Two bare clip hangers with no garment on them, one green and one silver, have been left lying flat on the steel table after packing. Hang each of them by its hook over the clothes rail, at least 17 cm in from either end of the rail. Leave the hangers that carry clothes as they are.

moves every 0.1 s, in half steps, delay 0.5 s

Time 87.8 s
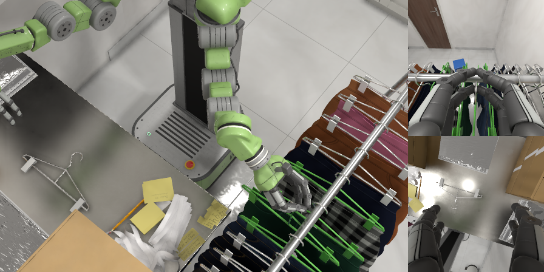C563 R338888467504599485407509536126t518426647i518574647m482574647r482426647e385853529 L562827369566553447438500422000t518507646i518494646m482494645r482507644e515854450

L506510500
hold
L499498504
L499498504
hold
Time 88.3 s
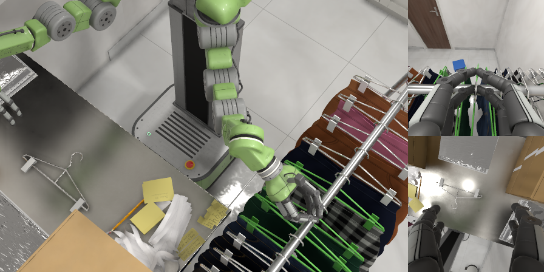C563 R338887467504599485407509536126t518426647i518574647m482574647r482426647e385853529 L568829364566553447438500422000t518507646i518494646m482494645r482507644e520853448

hold
hold
L499496507
hold
hold
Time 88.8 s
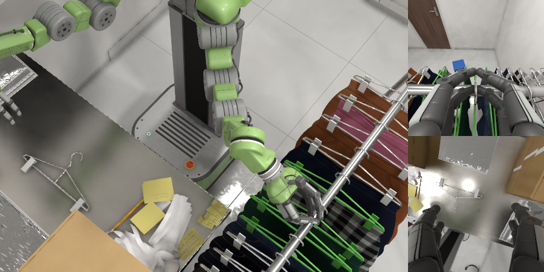C563 R338888467504599485407509536126t518426647i518574647m482574647r482426647e385853529 L568830364566553447437500422000t518507646i518494646m482494645r482507644e520855448

Lm500501500
hold
hold
hold
hold
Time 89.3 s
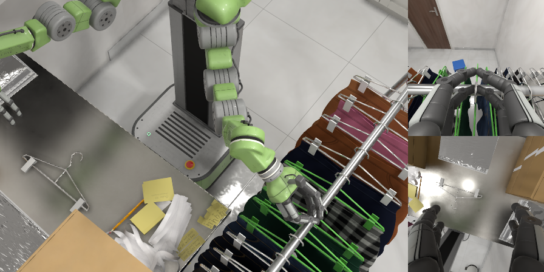C563 R338888467504599485407509536126t518426647i518574647m482574647r482426647e385853529 L568830364566553447437500422000t518507646i518494646m482494645r482507644e520855448

hold
hold
hold
hold
hold
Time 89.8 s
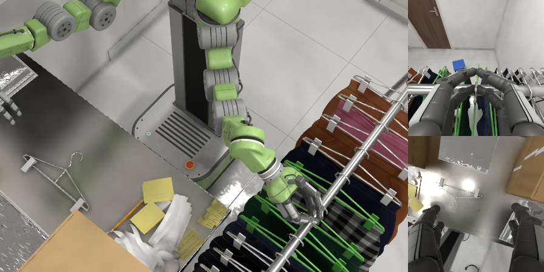C563 R338888467504599485407509536126t518426647i518574647m482574647r482426647e385853529 L568830364566553447437500422000t518507646i518494646m482494645r482507644e520855448

hold
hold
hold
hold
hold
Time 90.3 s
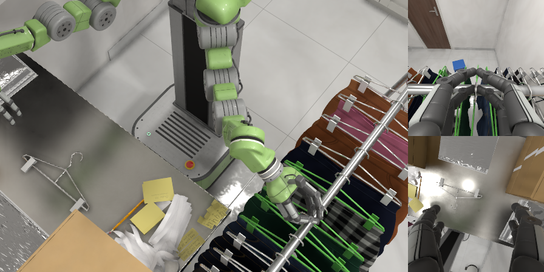C563 R338888467504599485407509536126t518426647i518574647m482574647r482426647e385853529 L568830364566553447437500422000t518507646i518494646m482494645r482507644e520855448

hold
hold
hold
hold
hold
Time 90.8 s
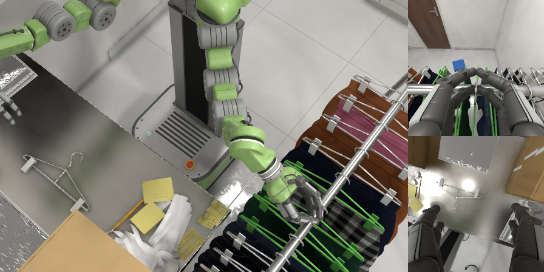C563 R338888467504599485407509536126t518426647i518574647m482574647r482426647e385853529 L568830364566553447437500422000t518507646i518494646m482494645r482507644e520855448

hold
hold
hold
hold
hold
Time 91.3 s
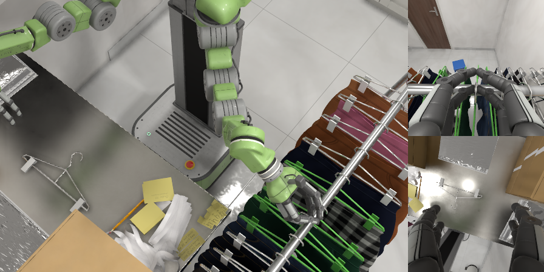C563 R338888467504599485407509536126t518426647i518574647m482574647r482426647e385853529 L568830364566553447437500422000t518507646i518494646m482494645r482507644e520855448

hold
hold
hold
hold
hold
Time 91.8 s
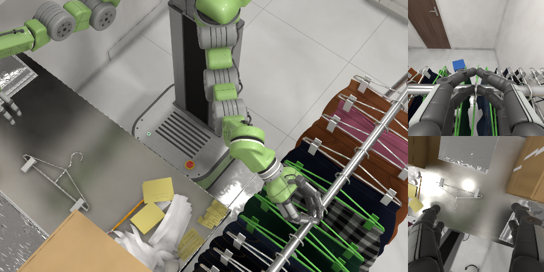C563 R338888467504599485407509536126t518426647i518574647m482574647r482426647e385853529 L568830364566553447437500422000t518507646i518494646m482494645r482507644e520855448

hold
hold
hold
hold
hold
